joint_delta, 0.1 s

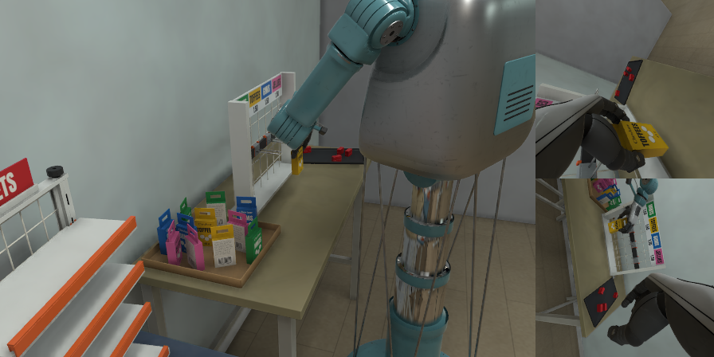R joints 5 100 -51 118 -49 -8 86, 358 -438 286, 44 -28 -85, 59 80 4, 24, tips 15 20 124, 15 74 126, 6 43 74. L joints 34 17 -59 85 22 -51 -10, 481 29 177, 30 17 -94, -49 87 0, 54, tips 15 -11 125, 24 -80 125, 6 -80 125. Torso joints 508. Base. Camera -557 990 703, 71 -57 -40, -64 -77 -4

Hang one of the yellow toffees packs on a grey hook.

Rt501500500i500500500m500500500 L502499500497499501499485t500495500i500502500m500502500 B500500500
